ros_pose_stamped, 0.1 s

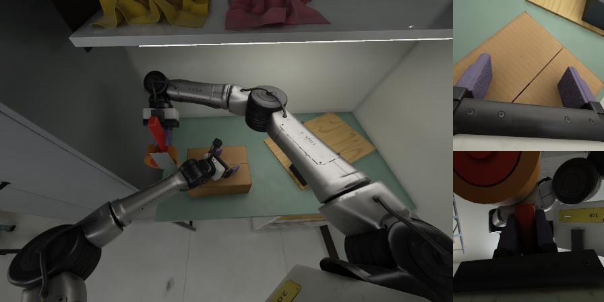R 557 -55 304, -66 50 -57, -56 -82 -7, 22. L 445 -226 147, 4 -84 -54, -100 -5 0, 94. Base. Camera 214 -42 698, 41 -33 -85, -62 -78 0
right_pose: {position: {x: 0.5572, y: -0.0552, z: 0.3040}, orientation: {x: -0.850, y: 0.245, z: 0.435, w: 0.166}}
right_gripper: {position: 0.0219}
left_pose: {position: {x: 0.4448, y: -0.2257, z: 0.1469}, orientation: {x: 0.636, y: -0.605, z: 0.348, w: 0.331}}
left_gripper: {position: 0.0940}
base: {forward: 0.0000, left: 0.0000, turn_left: 0.000}

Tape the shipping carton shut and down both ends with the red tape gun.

right_pose: {position: {x: 0.5542, y: -0.0604, z: 0.3214}, orientation: {x: -0.850, y: 0.247, z: 0.437, w: 0.161}}
right_gripper: {position: 0.0000}
left_pose: {position: {x: 0.4426, y: -0.2251, z: 0.1409}, orientation: {x: 0.638, y: -0.607, z: 0.344, w: 0.327}}
base: {forward: -0.0001, left: 0.0002, turn_left: 0.000}
